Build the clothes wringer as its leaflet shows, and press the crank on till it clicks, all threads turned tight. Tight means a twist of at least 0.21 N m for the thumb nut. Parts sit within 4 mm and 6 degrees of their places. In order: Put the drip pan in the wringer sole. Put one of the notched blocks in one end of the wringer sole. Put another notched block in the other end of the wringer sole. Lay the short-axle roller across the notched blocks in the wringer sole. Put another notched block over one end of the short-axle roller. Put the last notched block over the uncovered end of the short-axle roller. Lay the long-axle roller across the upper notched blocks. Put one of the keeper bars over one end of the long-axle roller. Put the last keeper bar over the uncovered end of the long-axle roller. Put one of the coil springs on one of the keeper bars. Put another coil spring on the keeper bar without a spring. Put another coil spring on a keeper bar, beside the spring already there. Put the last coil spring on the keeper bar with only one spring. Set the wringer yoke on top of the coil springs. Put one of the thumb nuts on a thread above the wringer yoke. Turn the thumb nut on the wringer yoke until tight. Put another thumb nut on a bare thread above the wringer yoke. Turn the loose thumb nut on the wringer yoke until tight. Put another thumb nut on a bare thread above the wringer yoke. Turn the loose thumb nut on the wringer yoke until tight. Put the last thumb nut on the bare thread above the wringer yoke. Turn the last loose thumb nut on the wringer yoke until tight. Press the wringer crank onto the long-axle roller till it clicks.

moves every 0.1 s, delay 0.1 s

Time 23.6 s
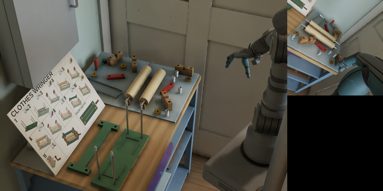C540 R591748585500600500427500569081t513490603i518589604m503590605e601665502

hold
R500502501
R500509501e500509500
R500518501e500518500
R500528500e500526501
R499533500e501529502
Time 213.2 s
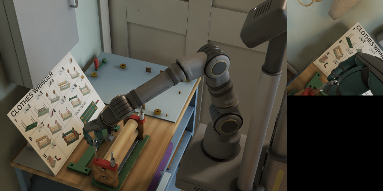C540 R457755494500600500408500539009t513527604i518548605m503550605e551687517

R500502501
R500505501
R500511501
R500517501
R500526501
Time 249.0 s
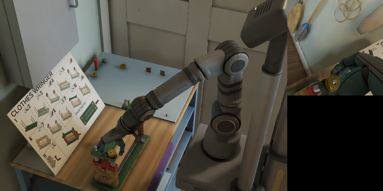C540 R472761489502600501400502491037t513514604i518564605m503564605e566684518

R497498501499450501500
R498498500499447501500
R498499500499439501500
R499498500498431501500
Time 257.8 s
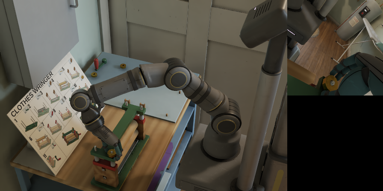C540 R471761489500600500579500438030t513518604i518560606m503561606e524703522

Rt500499500i500494500m500494500
R501499501500503500500i500493500m500494500
R500499501500509500500i500499499m500494499
R500500501500518500500t501505499i500496498m500499499
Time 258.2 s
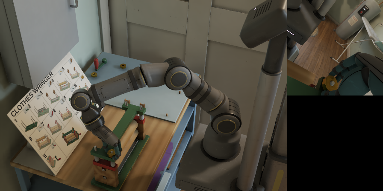C540 R472761489500600500577500436026t512517605i518555606m503555606e524703522

R499500501500534500500t501512498i499494498m500499499
R499499501500549500500t501515497i499489497m501496498
R499499501500563500500t501512498i499490498
R499499501499573501500
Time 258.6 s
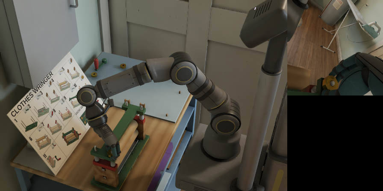C540 R472761489501600500551500414023t512519604i518555605m503555605e529699524

R499499501499578501500t502512497i499490497m500495498
R499499502500581501500t502514497
R499499502500581500500
R500499503500580500500
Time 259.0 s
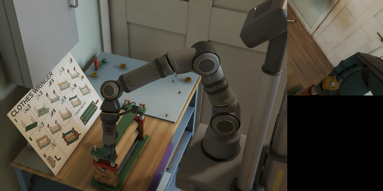C540 R471761489500600501473501404023t512519604i518554605m503554605e546689523

R500499503499571501500
R500499503499561501500
R500499502500552502500
R500499501500547501500
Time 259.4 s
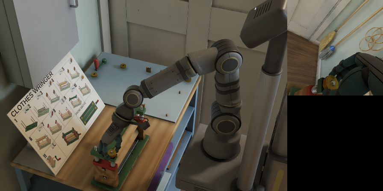C540 R471761489501600500414501448022t512520604i518556606m503555605e562685520

R500499500500546501500t502511497i499488496
R500500501500545501500
R500499501501547501500
R500499501501555501500
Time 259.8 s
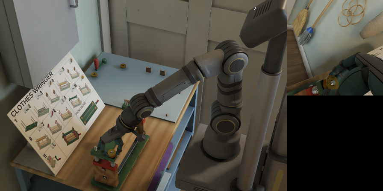C540 R471761489501600499400501494022t512521604i518556605m503556605e566684518

R500499501501565501500
R499498501501574501500
R499498501502578501500
R500498501502581501500
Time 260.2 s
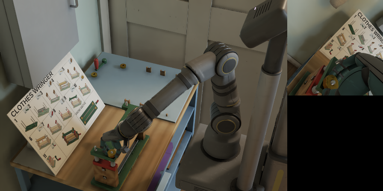C540 R471761489501600498418502557022t513521604i518556605m503556605e558685518

R500499501502581501500
R501499501502582500500
R501499501502579499500
R501499501502560499500
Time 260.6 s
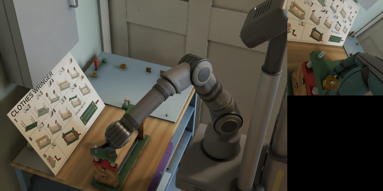C540 R471761490499600498489502599023t512520604i518555605m503555605e538693514

R501499500502536499500
hold
hold
hold
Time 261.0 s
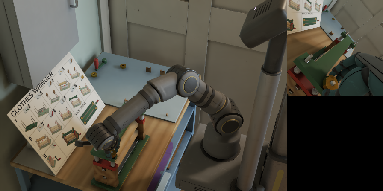C540 R471761490499600500530500595022t512520604i518555605m503555605e528700510

hold
R500499501500492499500t501509498i499491498m500496499
R500499501500480499500t500504499i500497499m500498499
R500499501500460500500t500499500i500501500m500501500
